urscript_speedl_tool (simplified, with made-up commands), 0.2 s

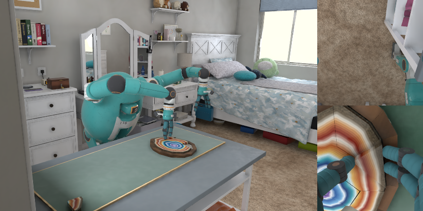R 57 530 1399, -3 99 -13, 30 13 94, 34, tips 0 -27 146, 12 23 147, -12 24 147. L 307 465 1785, 0 100 0, -70 0 -72, 126, tips 0 75 145, 12 -74 147, -12 -74 147. Base. Camera 575, 1 25 97, 100 -2 0

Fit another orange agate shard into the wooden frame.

right: speedl(in_tool([0.000, 0.000, 0.000, 0.00, 0.00, 0.00]), a=5)
right: rq_move(177)
right: set_thumb([0.000, -0.013, 0.002])
right: set_index([0.000, 0.006, 0.001])
right: set_middle([0.000, 0.012, 0.001])
left: speedl(in_tool([0.000, 0.000, 0.000, 0.00, 0.00, 0.00]), a=5)
left: rq_move(0)
left: set_thumb([0.000, 0.000, 0.000])
left: set_index([0.000, 0.000, 0.000])
left: set_middle([0.000, 0.000, 0.000])
set_base([0.000, 0.000, 0.00])
